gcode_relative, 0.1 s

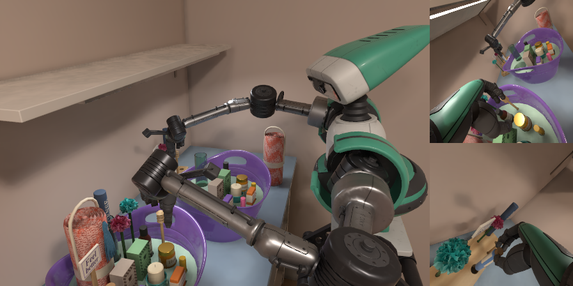R 679 -165 166, 11 -18 -98, 49 -85 21, 12, tips 15 34 124, 23 62 125, 6 61 125, -10 41 57, -22 41 52. L 443 340 269, 8 -16 -98, -50 85 -18, 43, tips 15 -18 124, 24 -76 125, 6 -76 125, -10 -40 66, -21 -39 60. Base. Camera 135 889 684, 30 -88 -37, -95 -32 -2

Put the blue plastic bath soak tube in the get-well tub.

T1 G91 G1 X-5.8 Y0.2 Z20.0 A0.0 B0.0 C0.8 S0.0
T1 M100 (ring) -0.9 1.0 -0.4
